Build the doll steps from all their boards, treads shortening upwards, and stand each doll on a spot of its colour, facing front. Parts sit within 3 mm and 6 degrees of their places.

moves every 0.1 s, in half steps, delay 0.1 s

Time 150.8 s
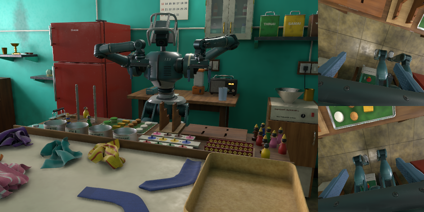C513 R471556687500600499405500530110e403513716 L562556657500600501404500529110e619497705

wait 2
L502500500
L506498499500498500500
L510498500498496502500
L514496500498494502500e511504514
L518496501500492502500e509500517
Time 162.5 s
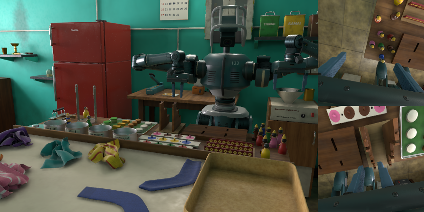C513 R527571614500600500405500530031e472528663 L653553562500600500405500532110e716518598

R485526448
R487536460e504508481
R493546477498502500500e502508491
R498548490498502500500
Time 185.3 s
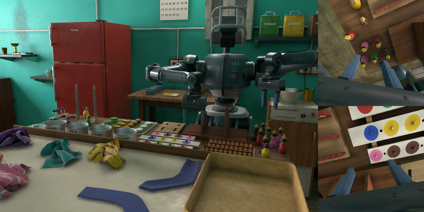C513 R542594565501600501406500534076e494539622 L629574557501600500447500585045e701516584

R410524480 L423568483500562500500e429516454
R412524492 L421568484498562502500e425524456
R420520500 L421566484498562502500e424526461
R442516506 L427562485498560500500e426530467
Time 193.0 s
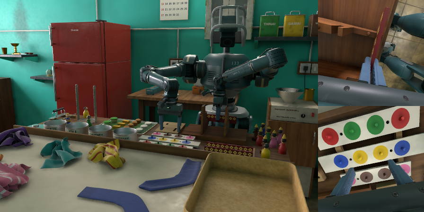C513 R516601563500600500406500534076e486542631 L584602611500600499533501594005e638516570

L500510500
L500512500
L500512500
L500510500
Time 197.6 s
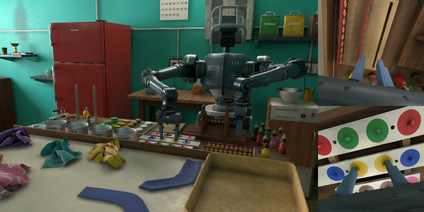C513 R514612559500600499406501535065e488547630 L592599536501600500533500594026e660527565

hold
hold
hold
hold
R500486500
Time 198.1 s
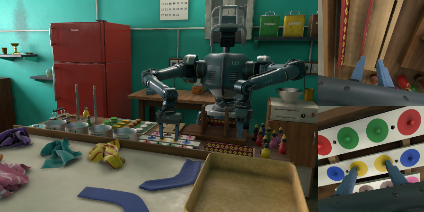C513 R514612559500600499406501535065e488547630 L592601535500600499533500594026e659529565

R502470500
R507452503
R512438510
R524422517
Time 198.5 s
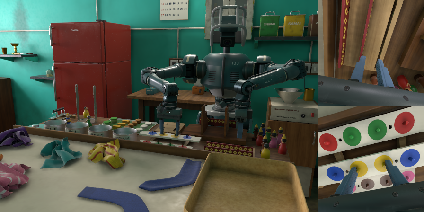C513 R515604560500600499406501535065e488544630 L592601535500600499533500594026e659529565

R536412525
R548412533
R555412538
R557416539
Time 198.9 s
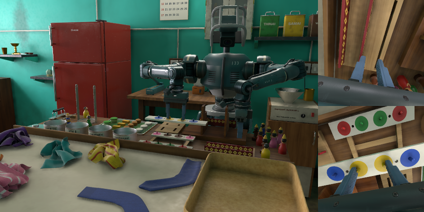C513 R524585566500600499406501535065e486537631 L592601535500600499533500594026e659529565

R560420541
R567430547
R575444554e512468491
R582464558e518472486
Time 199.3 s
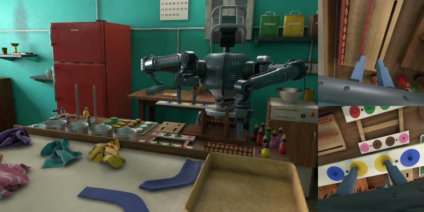C513 R538569576500600499406500535065e487529631 L592601535500600499533500594026e659529565

R588484561e521480481
R591496563e524486477
R589502563502500498500e531490471
R589510563e536490468
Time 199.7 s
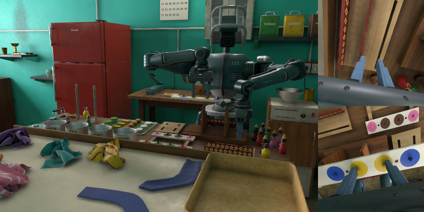C513 R557565590500600499406500535065e491524627 L592601535500600499533500594026e659529565

R588518561e543494462
R584532558e549502459
R575550554e547510462
R553570538e537522470
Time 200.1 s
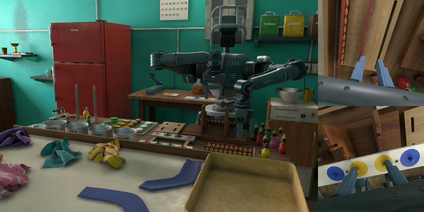C513 R575571603500600499406500535065e501523619 L592601535500600499533500594026e659529565

R529580522
R515568511
R505546505
R500522502
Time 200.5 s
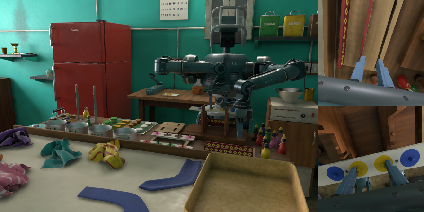C513 R582586608501600499406501535065e507529614 L592601535500600499533500594026e659529565

hold
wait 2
R500502498
R500506498
R500510498
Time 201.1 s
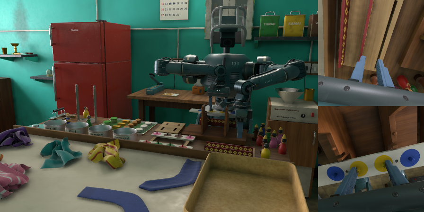C513 R582588608501600499406501535065e506531614 L592601535500600499533500594026e659529565

R502510498
R500510500
R500512500
R500512498
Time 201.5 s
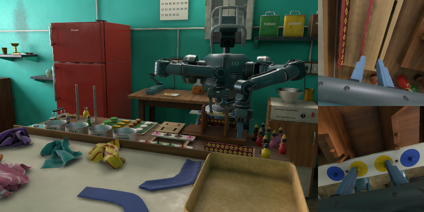C513 R582591607501600499406501535065e507532613 L592601535500600499533500594026e659529565

R500510498
R500510498500498500500
R500510500
R500510500
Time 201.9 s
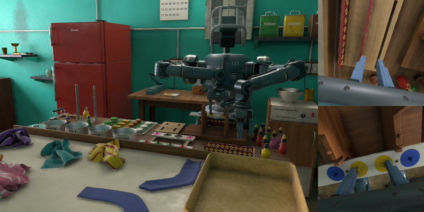C513 R581593607501600499406501534065e507534613 L592601535500600499533500594026e659529565

R500510500
R500512500
R500512500
R500510500
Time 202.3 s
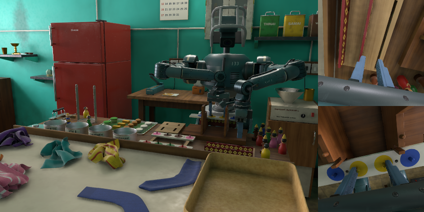C513 R581596607501600500406501534065e507535613 L592601535500600499533500594026e659529565

R500506500
hold
R500502500
hold
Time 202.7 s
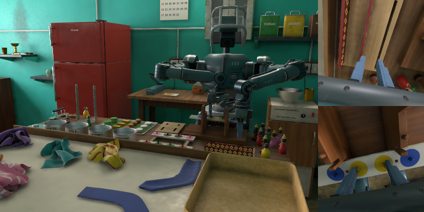C513 R582597607500600499406500534065e507536613 L592601535500600499533500594026e659529565

hold
R500502500500500500510
R500502500500500500509
R500500500
hold
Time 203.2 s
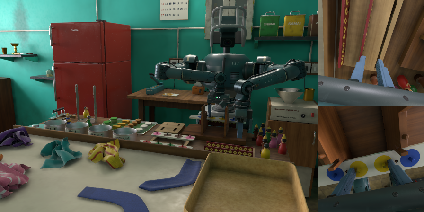C513 R582598607500600499406500534074e507536613 L592601535500600499533500594026e659529565

hold
hold
R498482498 L485506495
R495462497500500500503 L468514492
R490438490 L453524489
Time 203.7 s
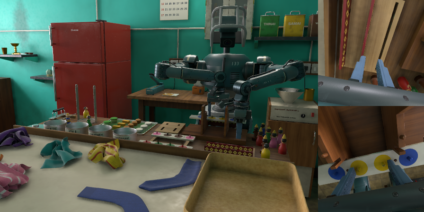C513 R581595607500600499406500534074e507535613 L590602535500600499533500594026e658530565

R479420480 L446534487500500498500
R457424462 L461544490
R438440446 L483548495500500500500e472522502
R425458434 L497540496
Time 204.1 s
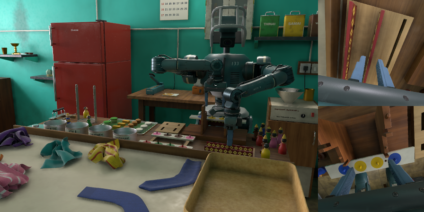C513 R574579601500600499406501534077e502528617 L581610532501600500533500594026e646535565

R420470429 L500528498
R418476429
R418480429 L500504500
R418496429e481500518
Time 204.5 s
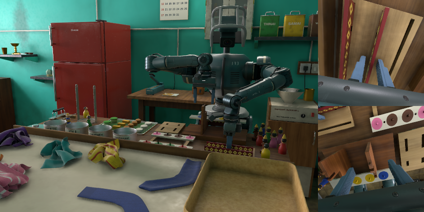C513 R557572585501600500406501534077e494527624 L581615532501600500533500594026e644538565

R417512427 L500500500500500500474
R420532431
R425550436
R430558439
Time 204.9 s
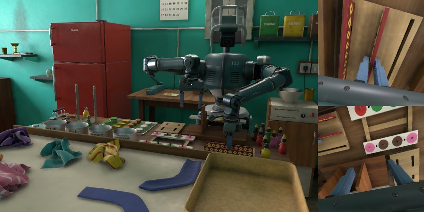C513 R539576570501600500406501534077e491529627 L581615532501600500533500594008e644538565

R430562441
R430564439
R432562439
R435560442498500502500
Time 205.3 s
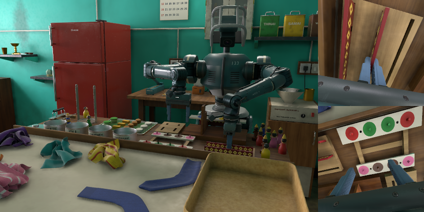C513 R523589556501600500406501534077e491536625 L581615532501600500533500594005e644538565

R440556447
R455544458
R471528471
R488514484
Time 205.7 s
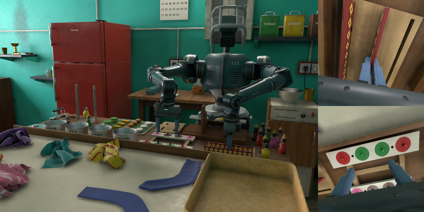C513 R511600546500600500406500534077e497541620 L581615532501600500533500594005e644538565

hold
R502500500
hold
L500498500
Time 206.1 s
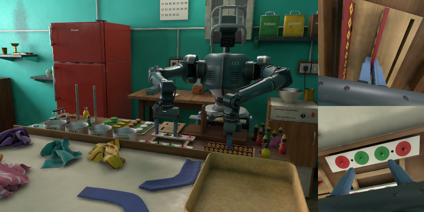C513 R510601545500600500406500534077e498542619 L581615532501600500533500594005e644538565

L500486500
L500470502
L502454510
L500442520
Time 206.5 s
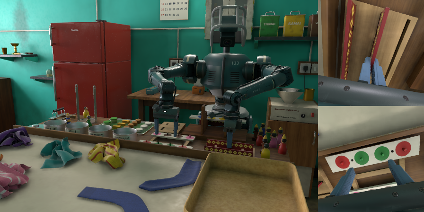C513 R510601545500600500406500534077e498542619 L581610533501600500533500594005e645536565

L500428539
L500420557e527446504
L502416569e526442507
L501418573e522446510
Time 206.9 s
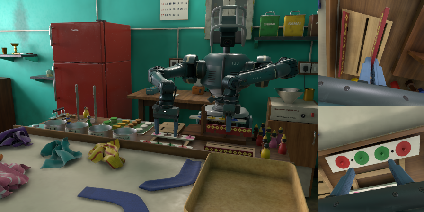C513 R510601545500600500406500534077e498542619 L581594542501600499533501594005e650527565

L501418573e519452510
L501420575e515452513
L500422578e511454514
L499430582e507456515
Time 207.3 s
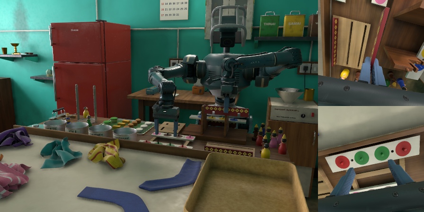C513 R510601545500600500406500534077e498542619 L581576559501600499533501594005e655516568

L501450594e503462514
L501476604e499470513
L500502606e489482508
L499524602e480492504
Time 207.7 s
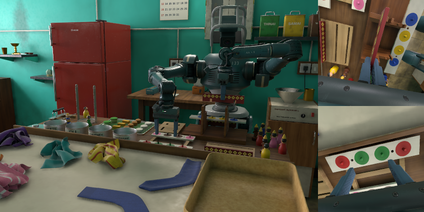C513 R510601545500600500406500534077e498542619 L581567580501600499533501594005e655507571

L499550584e475502499
L499566562e473514496
L499560535e478516494
L501546514e488520492
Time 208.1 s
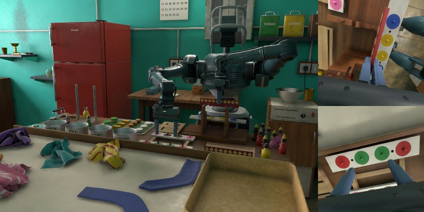C513 R510601545500600500406500534077e498542619 L581579596501600499533500594005e650507571

L501522504e497512495
L500508502
hold
hold
hold
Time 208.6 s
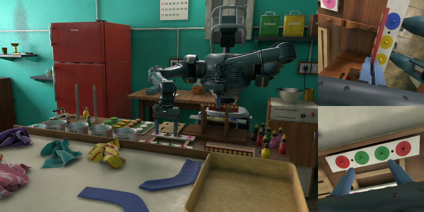C513 R510601545500600500406500534077e498542619 L581583597501600500533500594005e648510570

L494500501
L490502502
L491504504
L493506504
L494508501
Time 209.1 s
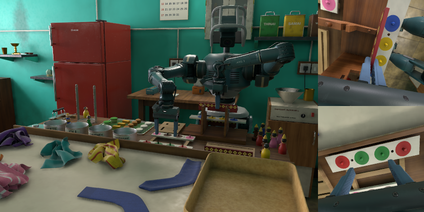C513 R510601545500600500406500534077e498542619 L579583598501600500533500594005e646510570

L498510500
L500510500
L500510500
L500512500
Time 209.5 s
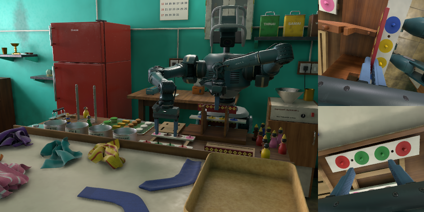C513 R510601545500600500406500534077e498542619 L579585598501600500533500594005e645511570

L500512500
L500510500500500502500
L500510500
L500512500
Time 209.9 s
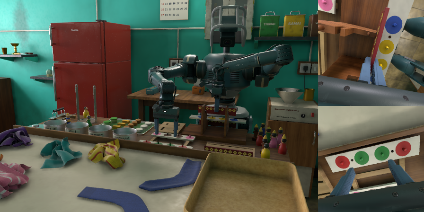C513 R510601545500600500406500534077e498542619 L579588598500600500533500594005e645512570

L500512500
L500510500
L500510500
L500512500
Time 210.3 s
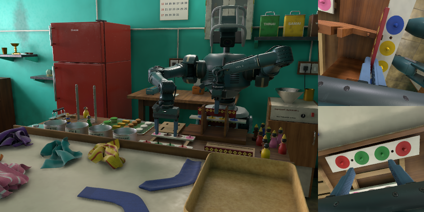C513 R510601545500600500406500534077e498542619 L579590598500600500533500594005e645514569

L500512500
L500510500
L500510500
L500512500
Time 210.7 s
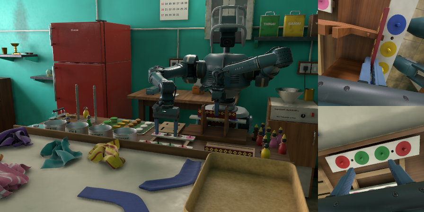C513 R510601545500600500406500534077e498542619 L579593598500600500533500594005e644515569

L500512500
L500510500
L500508500e498498500
L500500500
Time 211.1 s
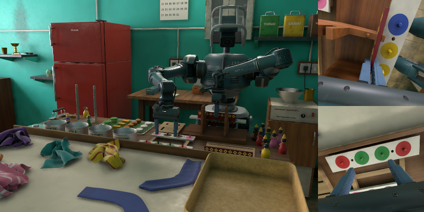C513 R510601545500600500406500534077e498542619 L579595598500600500533500594005e644516569

hold
hold
hold
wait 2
L498500500500500500515
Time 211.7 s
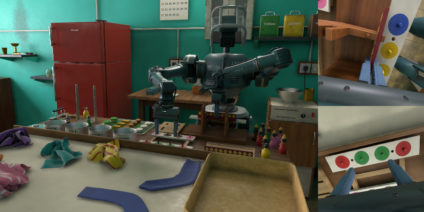C513 R510601545500600500406500534077e498542619 L579595598500600500533500594005e643516569

hold
L500500500
hold
hold
